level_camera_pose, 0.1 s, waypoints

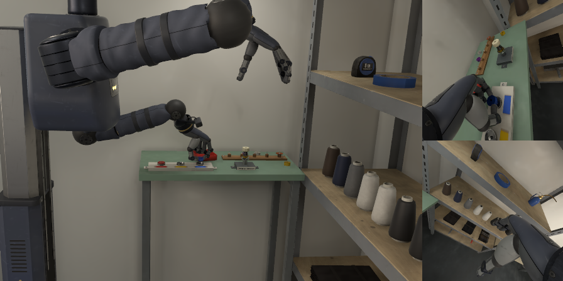R 141 132 1212, 0 100 0, 100 0 6, 96, tips 15 -12 123, 21 106 124, 4 106 125, -13 107 122, -28 104 102. L -21 486 1598, 0 100 0, -75 0 -66, 10, tips 17 -28 106, 18 -64 108, 7 -43 69, -10 -41 61, -21 -40 55. Base. Camera 511, 1 25 97, 100 -4 0
R535533553500600500600500506096t500500500i500500500m500500500r500500500l500500500 L495622649500600500425500434010t500500500i500500500m500500500r500500500l500500500 B500500500

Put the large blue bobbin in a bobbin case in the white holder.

L495623649500600500425500434008t500499499i500503499r500500501l501500501 B500500501
